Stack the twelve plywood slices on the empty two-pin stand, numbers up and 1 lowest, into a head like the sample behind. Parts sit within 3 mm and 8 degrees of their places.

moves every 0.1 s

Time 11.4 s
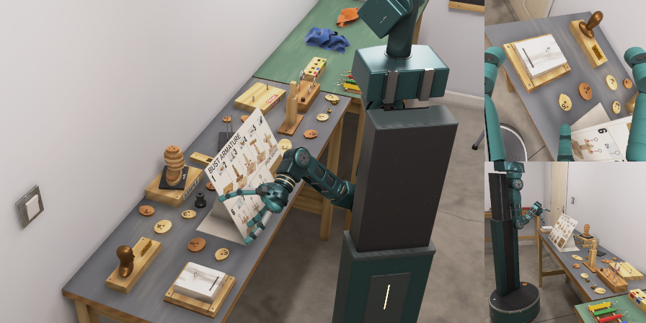C536 R499796594422560480475499597148t500416653i573542653m427542653e593800623

hold
R499499500500500499500t500506500i495497500m505497500
R498497499500500498500t500512500i490494500m510494500
R497495499501500497500t500511500i490494500m510494500
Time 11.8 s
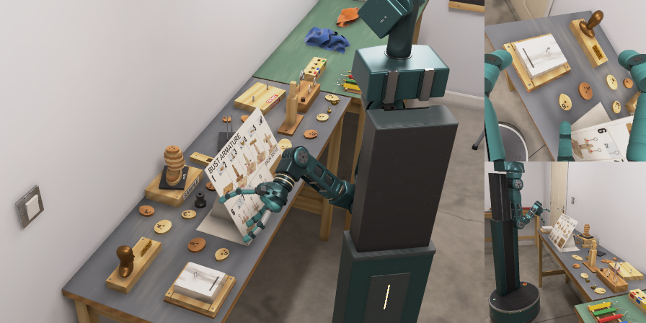C536 R499795594423561480475500597133t500425653i565537653m435537653e592800623

R496495499501500496500t500508500i491495500m509495500
R494495498501500495500t500506500i491495500m509495500
R493496497501500493500t500505500i491495500m509495500
R491497496501500492500t500506500i491495500m509495500
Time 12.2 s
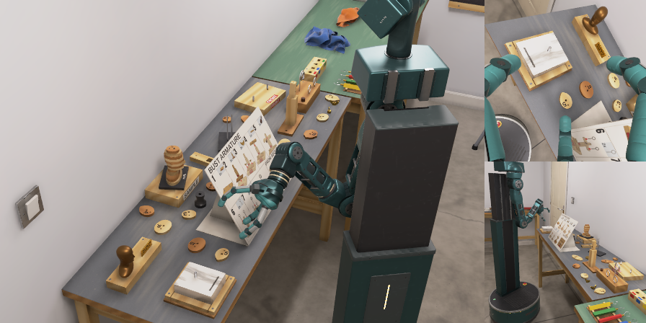C536 R497793593428567481475500597111t500433653i554531653m446531653e584799622

R489498496502500491500t500507500i491495500m509495500
R488498496502500490500t500508500i490494500m510494500
R487497495502500490500t500508500i492495500m508495500
R485498494501500490500t500508500i496498500m504498500
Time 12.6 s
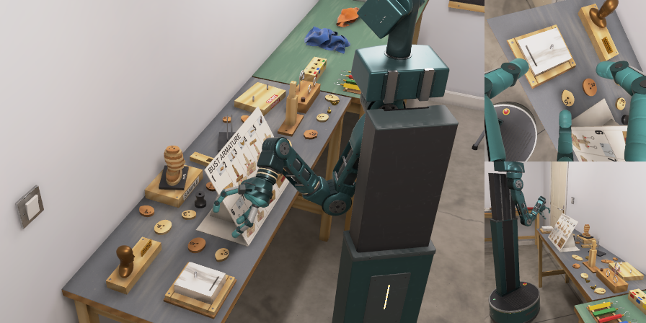C536 R492793591438577483475501597088t500443653i543525653m457525653e571796621

R483499493501500490500t500508500i498499500m502499500
R480500492501499490500t500497500i498499500m502499500
R477501491502499491500t500507499i486492497m514492497
R474500491502499492500t500503500i499500500m501500500
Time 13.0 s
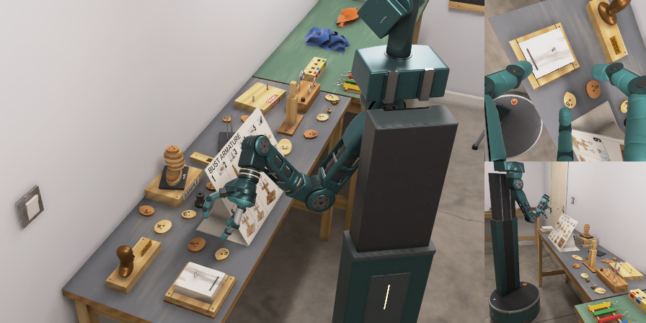C536 R483794588450585485474502597072t500449653i536521652m464521652e557791619

R473499491502498493500t500505500i503502500
R473498491502497496500t500501500
R473498492503497498500
R473496493503496499500
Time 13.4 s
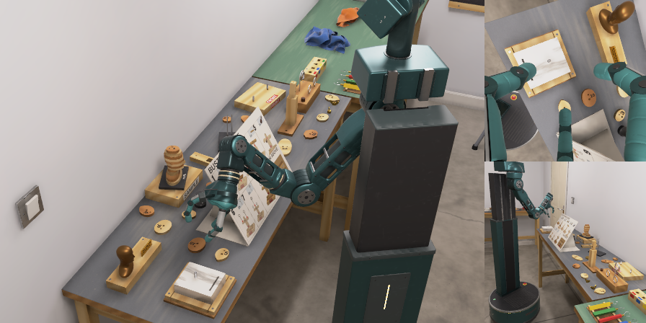C536 R472793584456589486470500596079t500452653i541524652m459524653e545783616

R474494494503495500500
R477494496502495502500
R480494497502495502500
R484494498503495502500
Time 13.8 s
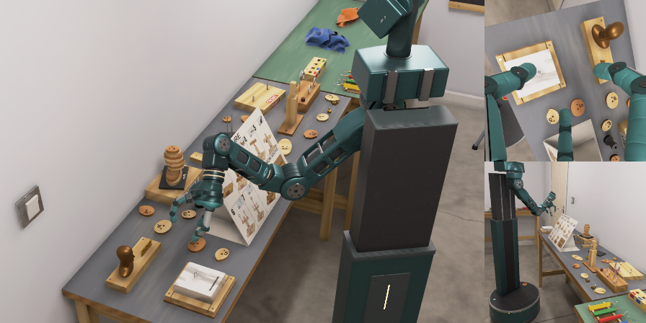C536 R463791582456589486463496593080t500452653i542524652m459524653e537776615

R488494499503496501500
R492496500502497501500
R495497500501498501500
hold
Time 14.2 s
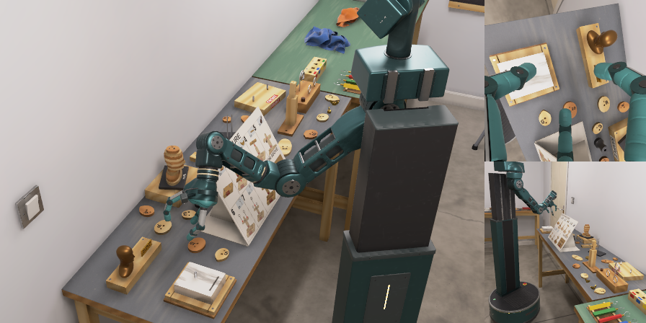C536 R459789582455588487460493591080t500452653i542524652m459524653e534772614

R499499500
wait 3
R500498500
R501491500e500491500
R501482500e500482500
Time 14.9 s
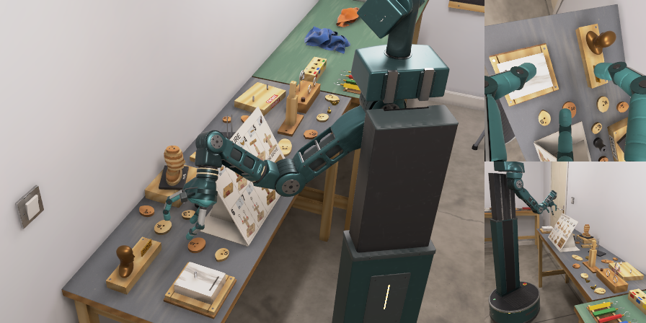C536 R459788582455588487460493591080t500452653i542524652m459524653e533771614

R500475500e499475500
R500472500e498474500
R500472500e498474500
R500475500e499476500
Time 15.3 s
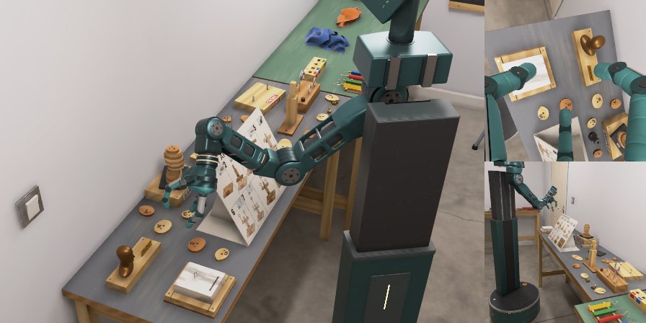C536 R459776582455588487460493591080t500452653i542524652m459524653e533761614

R500478500e500478500
R500481500e501479500
R501487500e502482500
R501495500
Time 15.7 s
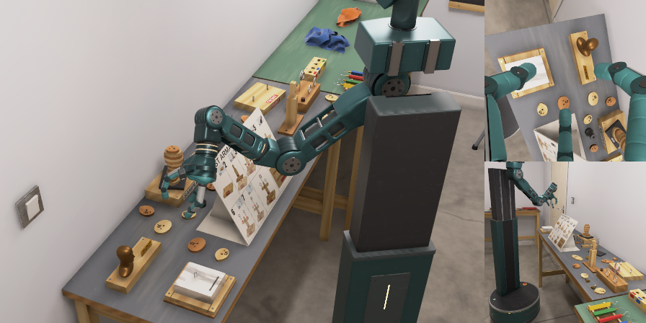C536 R459769582455588487460493591080t500452653i542524652m459524653e533752614

hold
hold
hold
hold
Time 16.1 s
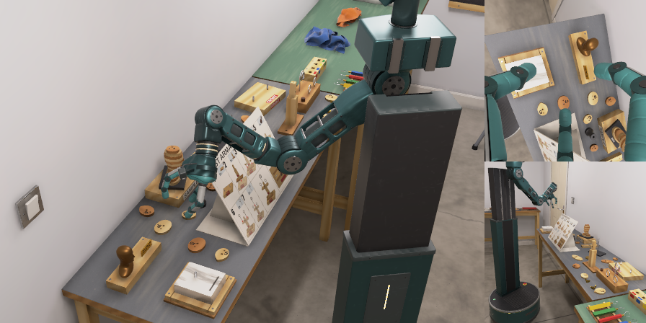C536 R459769582455588487460493591080t500452653i542524652m459524653e534752614

B501500500
B508500499
B518500497
B529500495
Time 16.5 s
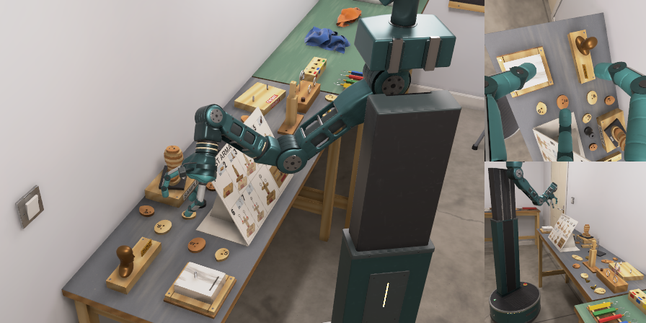C536 R459769584455588487460493591080t500452653i542524652m459524653e533752617

B538500493
B548500492
B556499491
B562499490
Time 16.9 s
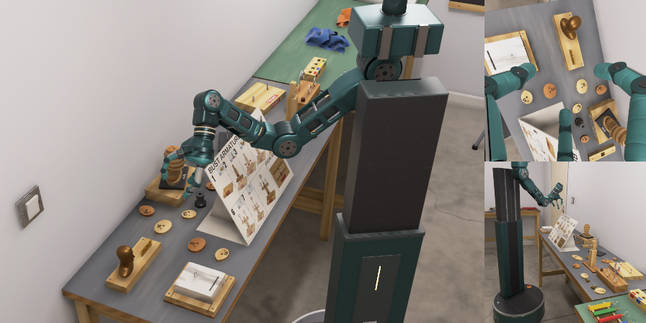C536 R456769607455588488462493592080t500452653i542524652m459524653e531752637

B567499490
B570499491
B571499489
B571499489
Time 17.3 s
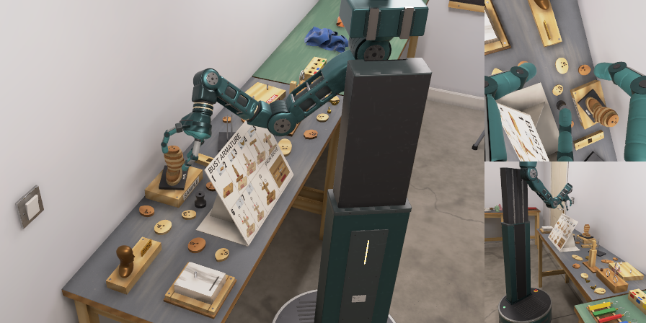C536 R453769639454588489465493593080t500452653i542524652m459524653e529752667

B570499490
B566500491
B560500492
B553500491
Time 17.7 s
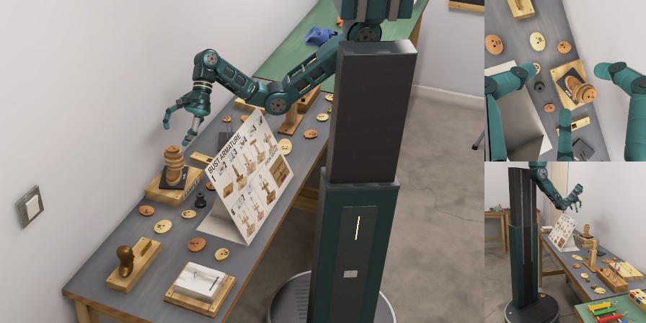C536 R451769671454588490467494594080t500452653i542524652m459524653e528752696

B545500491
B536500493
B526500495
B515500497
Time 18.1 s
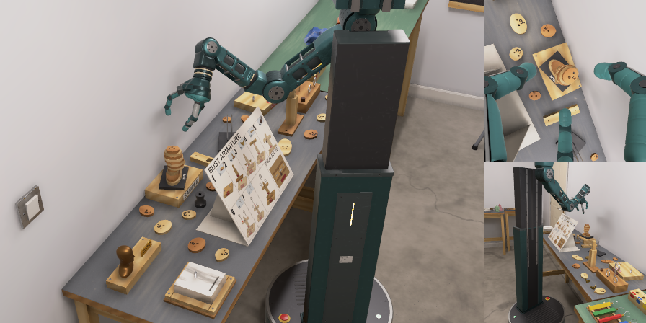C536 R450769690454588491469494595080t500452653i542524652m459524653e527752713

hold
hold
hold
hold
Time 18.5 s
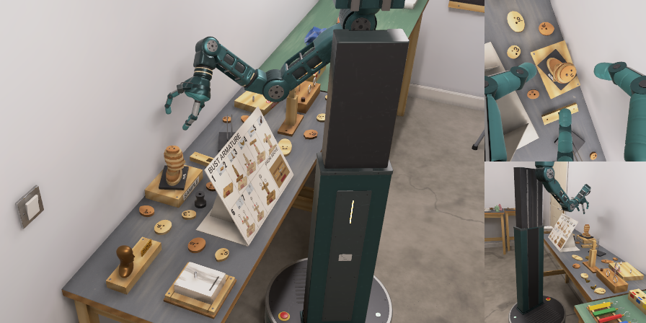C536 R450769690454588491470493595080t500452653i542524652m459524653e527752715

hold
hold
R495497506502498503500
R490497511504495506500
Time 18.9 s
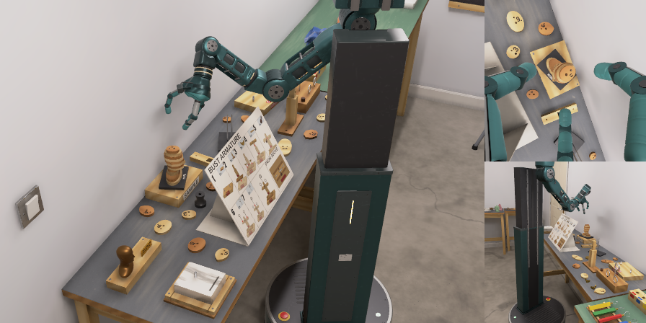C536 R450768692453588492469492595080t500452653i542524652m459524653e527752715

R486508520509491510500
R485523530513486512500
R489535538518483513500
R494538543521481512500
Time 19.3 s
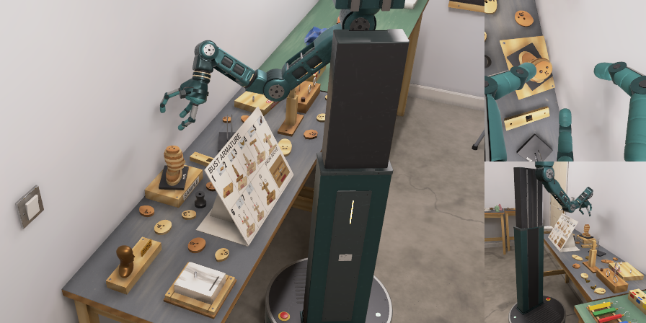C536 R444776703440580497456471585080t500452653i542524652m459524653e529754719

R500538544524480510500
R505535545526479508500
R511532545527479506500
R516527545528479504500
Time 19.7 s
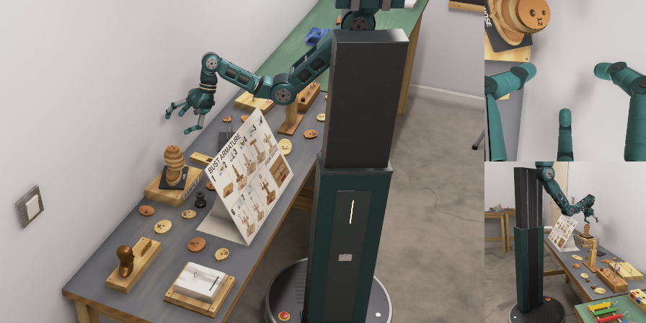C536 R445790722431572505441439553080t500452653i542524652m459524653e536760723

R521522545529480502500
R525518546529480500500
R530514545529480497500
R535511543528480494500
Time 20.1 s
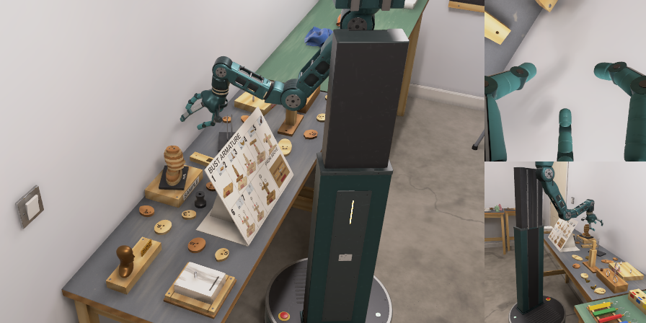C536 R455798741428568512432427506080t500452653i542524652m459524653e546767725

R540507540526480492500
R543504537524481490500
R547503532522482488500
R550504527519483487500
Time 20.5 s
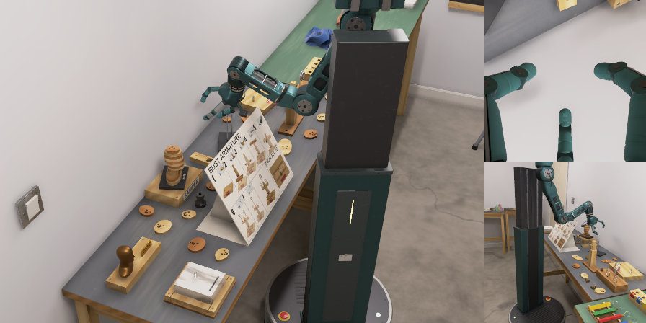C536 R472801757433572517428442463080t500452653i542524652m459524653e558773725

R552507521515484485500
R553510516512485484500
R553514512509486483500
R553518509506488483500
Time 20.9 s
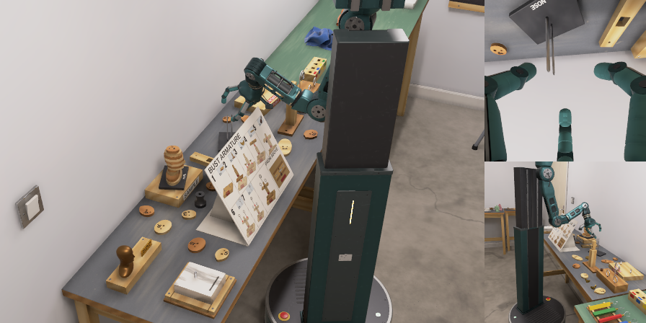C536 R495805764446583517429467438080t500452653i542524652m459524653e571777724

R552521505503489482500
R552523502501490481500
R551525500499490481500
R550527498497491482500
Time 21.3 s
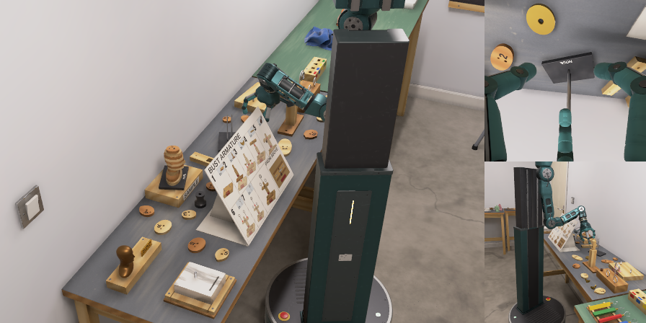C536 R517815766467594512433486427080t500452653i542524652m459524653e581779721

R548529497496492482500
R546530496495493482500
R542531496495494484500
R535529496495496487500
